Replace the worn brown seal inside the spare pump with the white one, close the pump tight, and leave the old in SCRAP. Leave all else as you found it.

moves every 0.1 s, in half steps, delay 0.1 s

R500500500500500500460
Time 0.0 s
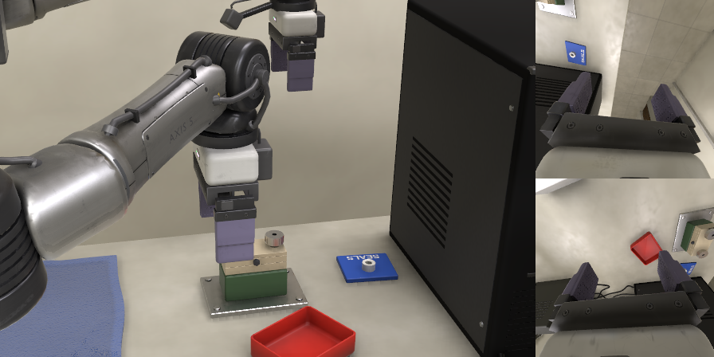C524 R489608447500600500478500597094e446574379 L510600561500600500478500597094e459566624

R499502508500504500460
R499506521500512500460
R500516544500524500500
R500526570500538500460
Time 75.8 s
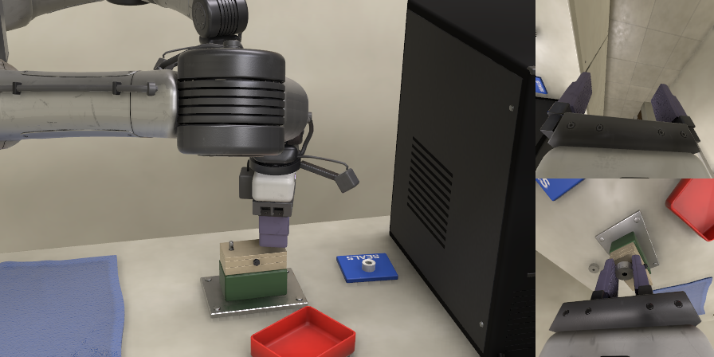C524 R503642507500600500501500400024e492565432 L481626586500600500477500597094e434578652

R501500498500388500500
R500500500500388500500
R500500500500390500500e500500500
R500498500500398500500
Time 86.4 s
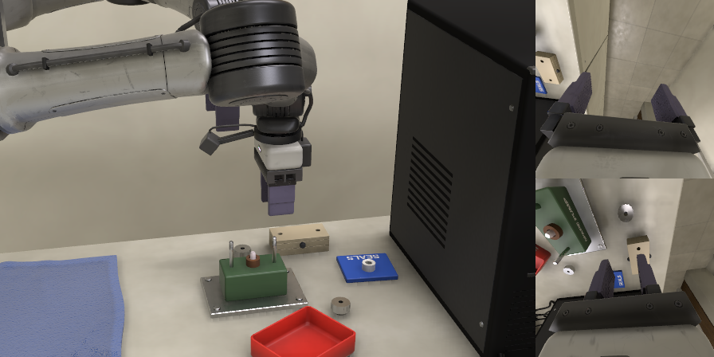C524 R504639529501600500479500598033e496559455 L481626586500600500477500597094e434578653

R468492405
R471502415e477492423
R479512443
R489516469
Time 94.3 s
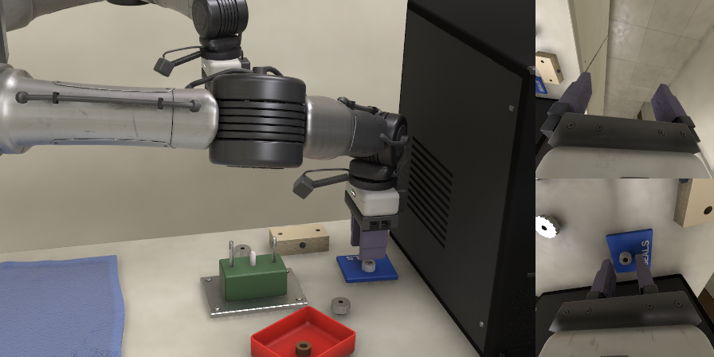C524 R539654520500600500481500598033e498578456 L481626586500600500477500597094e434578653

R497536501
R500530500
R500518500
hold
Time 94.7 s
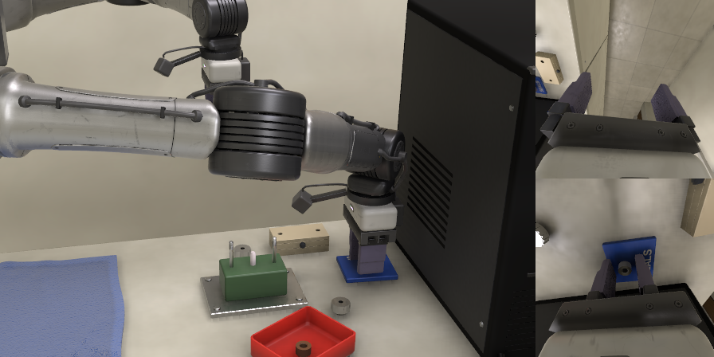C524 R539660520500600500481500598033e498583457 L481626586500600500477500597094e434578653

hold
R501500498500500500467
hold
hold
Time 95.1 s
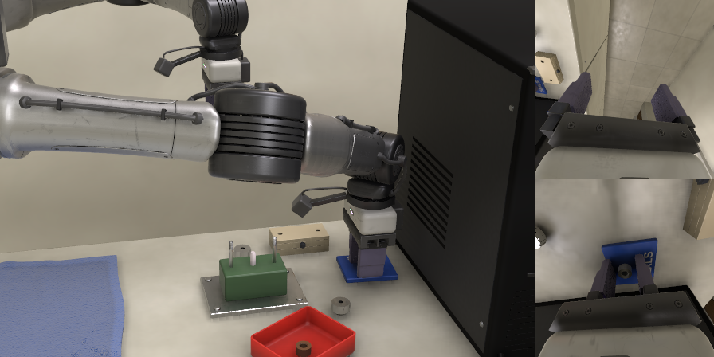C524 R538661520500600500481500598033e498583457 L481626586500600500477500597094e434578653

hold
hold
hold
hold
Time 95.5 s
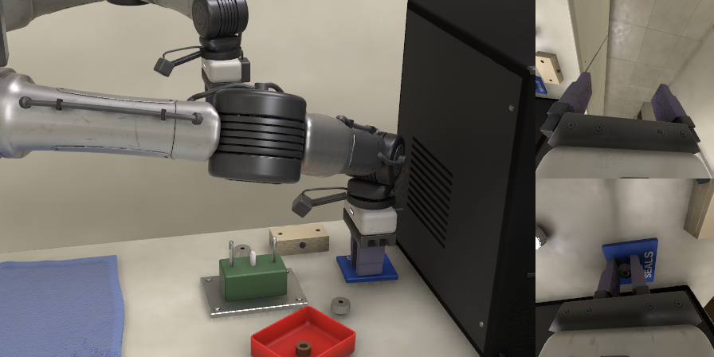C524 R538661520500600500481500598019e498583457 L481626586500600500477500597094e434578653

hold
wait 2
R500488500
R496474499e500476494
R479454493
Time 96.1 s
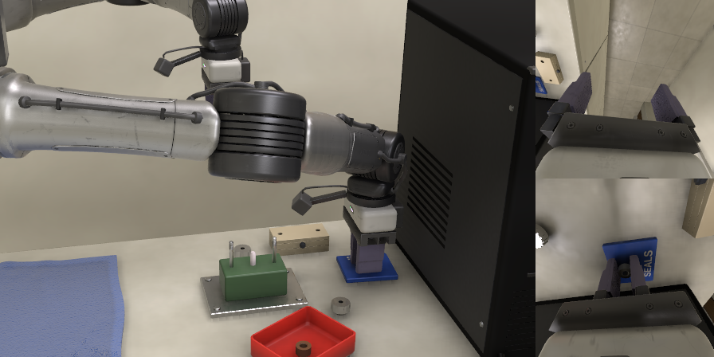C524 R538659520500600500481500598019e498583457 L481626586500600500477500597094e434578653

R458438486
R434436476
R417442471500498500500e487448437
R409446468e484450440
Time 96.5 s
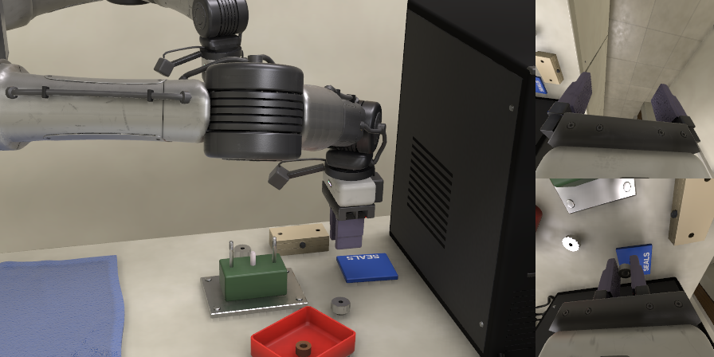C524 R528647516501600500481500598019e497573448 L481626586500600500477500597094e434578653

R406448467499498502500e480454439
R404452466e479462443
R406460467499498502500e479468449
R417482471e483482461
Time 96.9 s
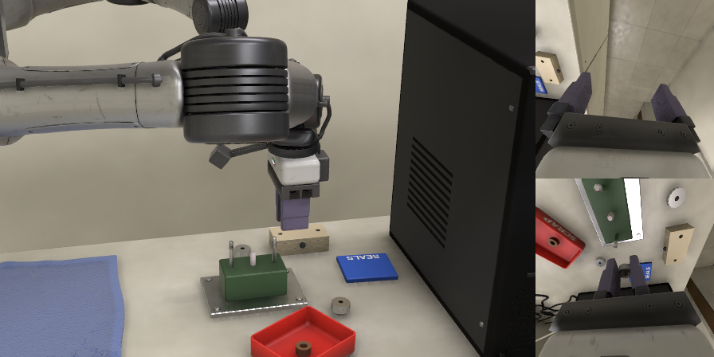C524 R507636509501600500480500598019e493563435 L481626586500600500477500597094e434578653

R432504476499498502500e489498469
R458522486e497510484
R481528494e502514501
R496518499
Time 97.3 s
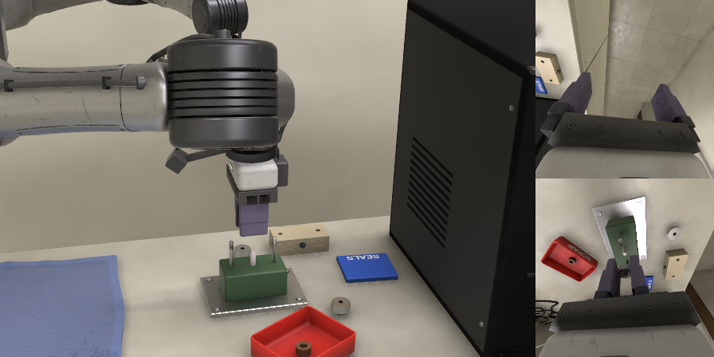C524 R495638505500600500479500598019e490562429 L481626586500600500477500597094e434578653

R500506500
hold
hold
R500512500
R500526500
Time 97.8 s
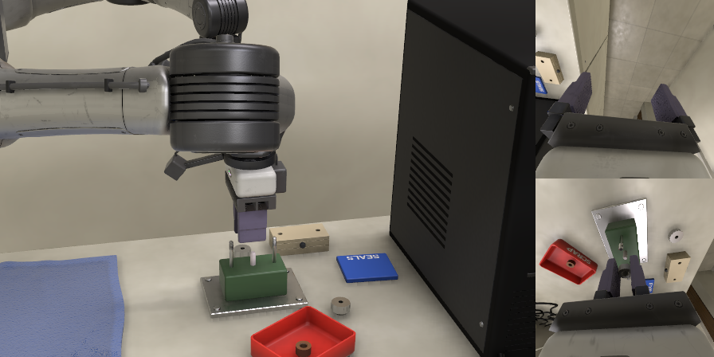C524 R495639505500600500479500598019e491563429 L481626586500600500477500597094e434578653

R500532500
R500530500
R500526500
R500524500
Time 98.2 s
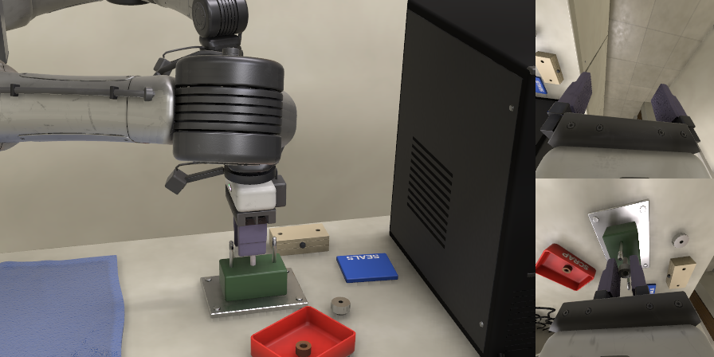C524 R495645505500600500479500598019e491567430 L481626586500600500477500597094e434578653

R498526499
R498530499
R498530499
R498528499
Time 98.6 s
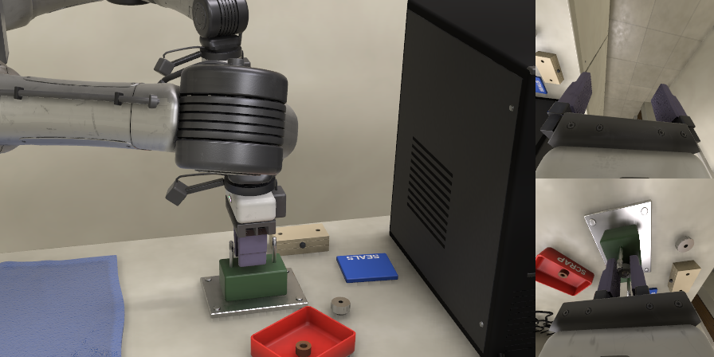C524 R495649505501600500479500598019e492569431 L481626586500600500477500597094e434578653

R498522499
hold
hold
R498510499
R498502499500500500513e500492500
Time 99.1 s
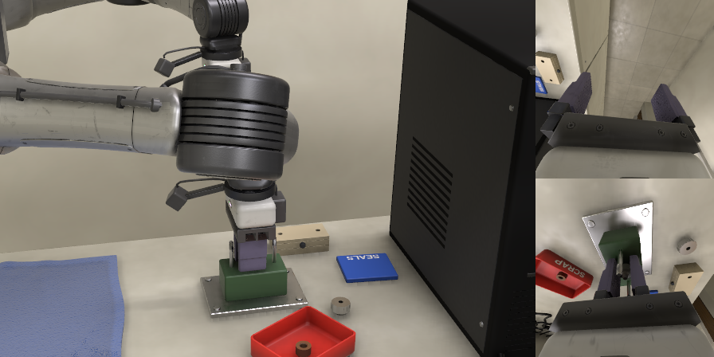C524 R495651505501600500478500598019e492570431 L482626586500600500477500597094e434578653

hold
hold
hold
R499500502
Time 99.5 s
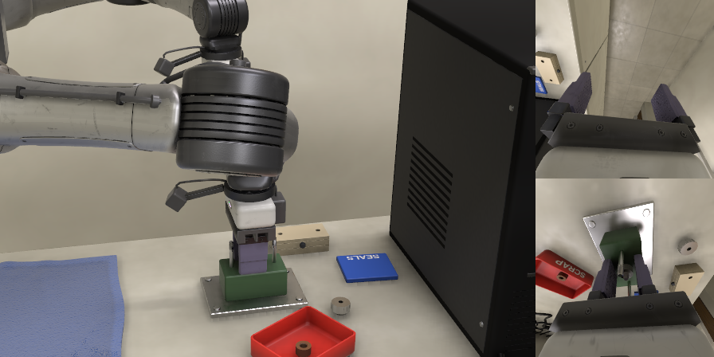C524 R495651505501600500478500598031e492569431 L481626586500600500477500597094e434578653

hold
R500498500
R500484500
R500468500
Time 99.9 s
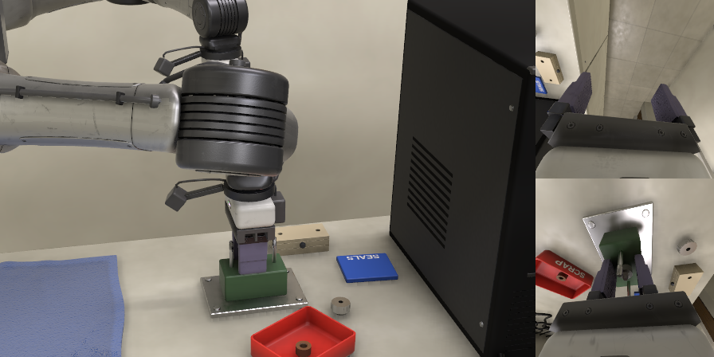C524 R495650505500600500478500598032e492569431 L481626586500600500477500597094e434578653

R500450500
R501442503499500502526
R508448520
R517466539
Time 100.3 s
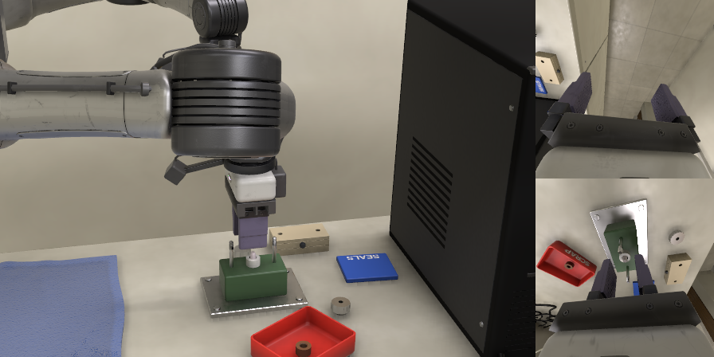C524 R495639505500600500479500598032e491564429 L481626586500600500477500597094e434578653

R524488567
R532506588e526506588
R535520600e524514599
R536530596e519522597
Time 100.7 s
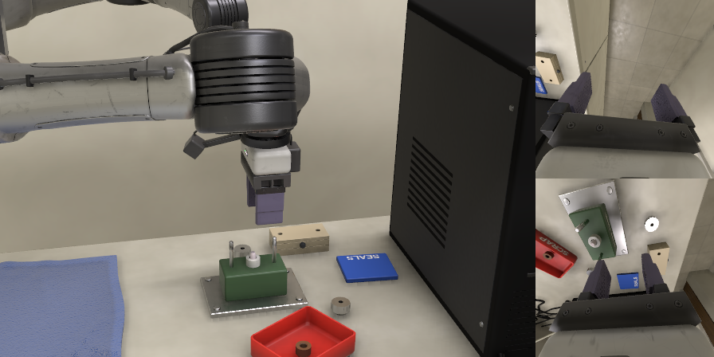C524 R501638521500600500478500598054e495563442 L481626586500600500477500597094e434578653

R532546582
R525558565
R513552538
R506538515
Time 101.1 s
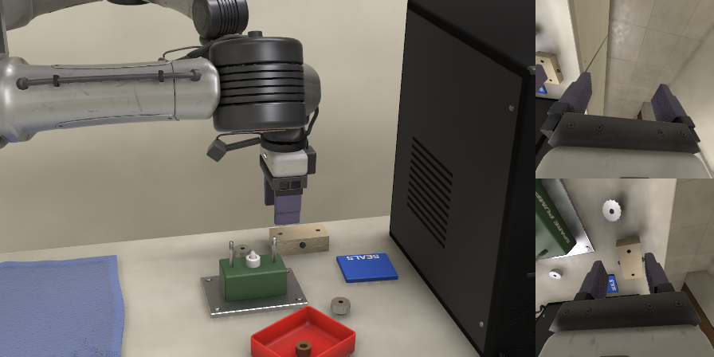C524 R507648538499600500479500598058e498570461 L481626586500600500477500597094e434578653

R502520501
R501508498
hold
hold
R500512500
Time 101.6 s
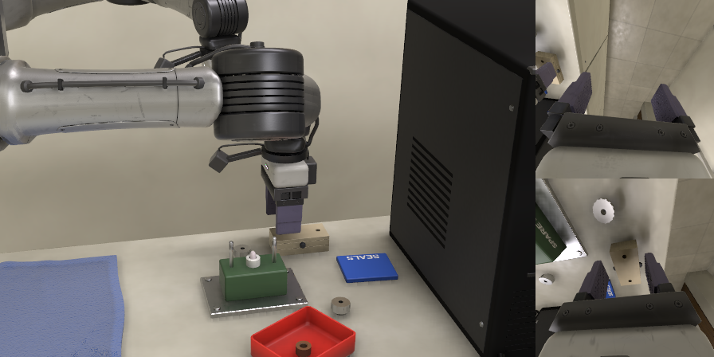C524 R507651538500600500478500598058e498574464 L481626586500600500477500597094e434578653

R502524501
R499540502
R499546502e499522508
R500540500e499518508
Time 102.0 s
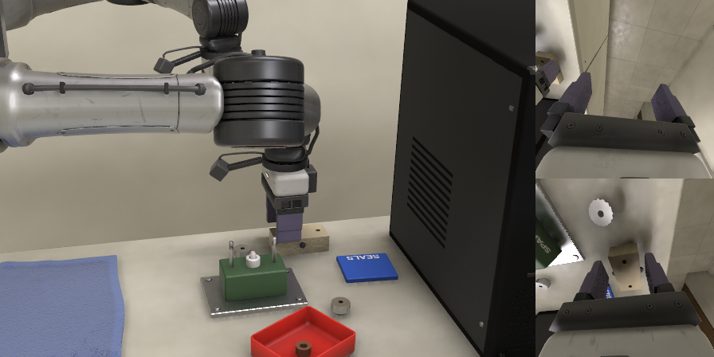C524 R507656539500600500478500598058e498577465 L481626586500600500477500597094e434578653

R500526500
R500514500
hold
hold
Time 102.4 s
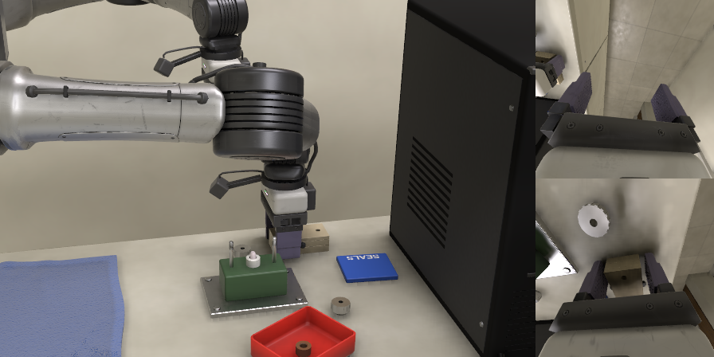C524 R507663539500600500478500598058e498580466 L481626586500600500477500597094e434578653

R500498500500502500460
R500500500500502500460
R500500500500500500460
hold
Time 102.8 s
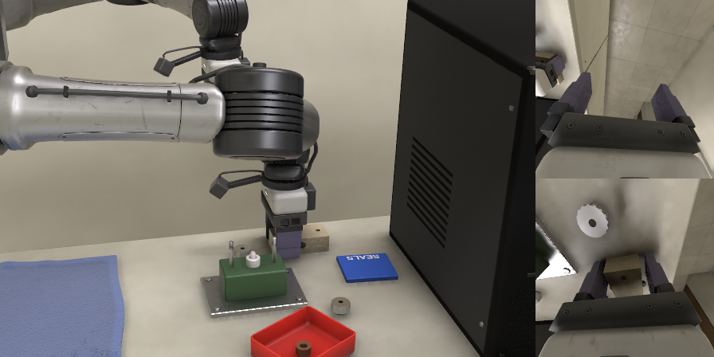C524 R507663539500600500479500598058e498580466 L481626586500600500477500597094e434578653

hold
R500500500500500500460
R500500500500500500460
R500500500500500500490
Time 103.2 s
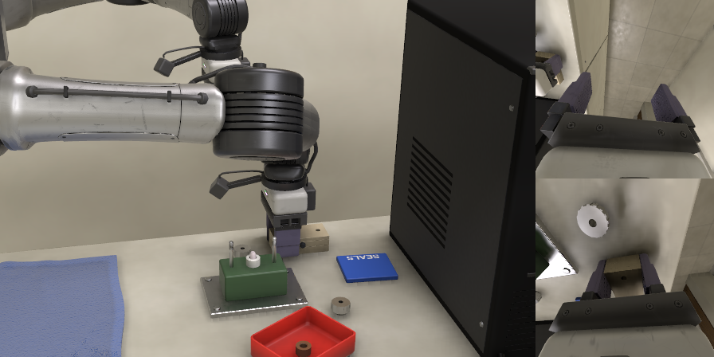C524 R507663539500600500479500598044e498580466 L481626586500600500477500597094e434578653

R500500500500500500490
R500500500500500500490
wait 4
R500488500
R501474498
R497450491
R490432478
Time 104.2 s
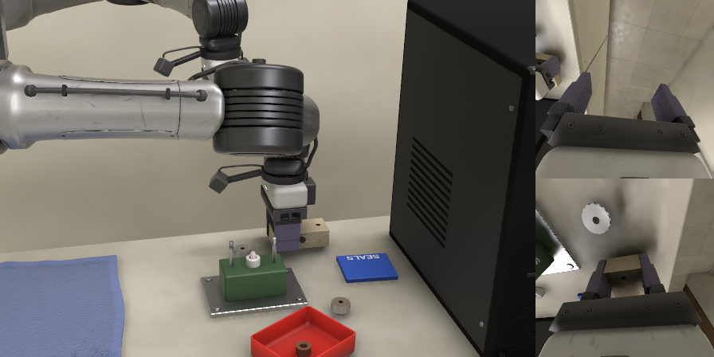C524 R507659538500600500479500598044e498579465 L481626586500600500477500597094e434578653

R480428460e497442453
R471434442
R464442429
R460450424
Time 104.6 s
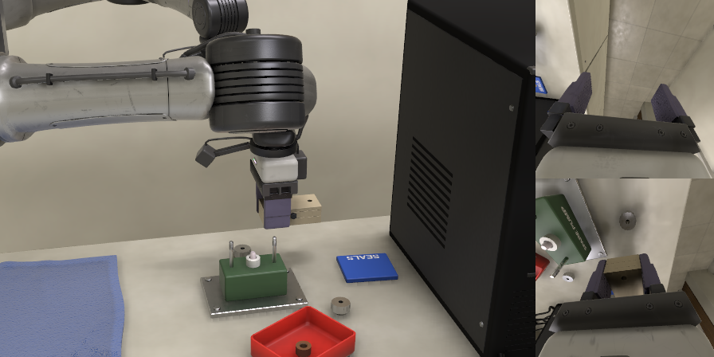C524 R502644529500600500479500598044e497568455 L481626586500600500477500597094e434578653

R459454421
R460458422500498500500
R463466427
R468478437e474482437
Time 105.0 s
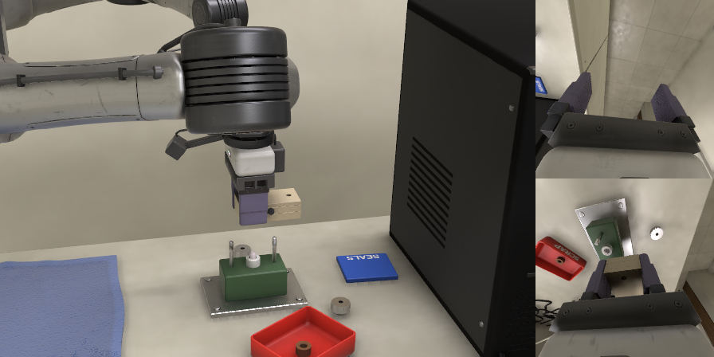C524 R494634512501600501478500598044e493561437 L481626586500600500477500597094e434578653

R478494457
R489508477
hold
R499504497
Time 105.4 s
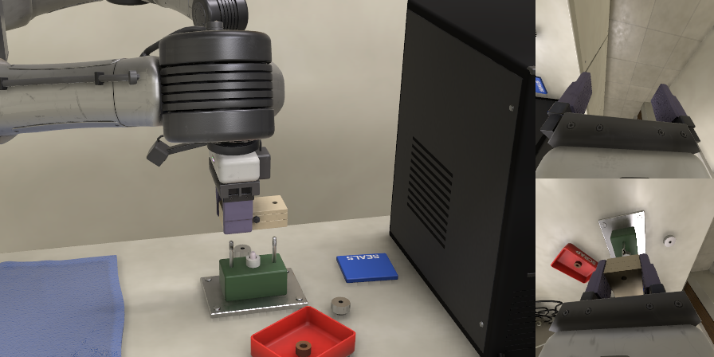C524 R489634504500600500478500598044e489559427 L481626586500600500477500597094e434578653

hold
hold
R502512501
R502524501
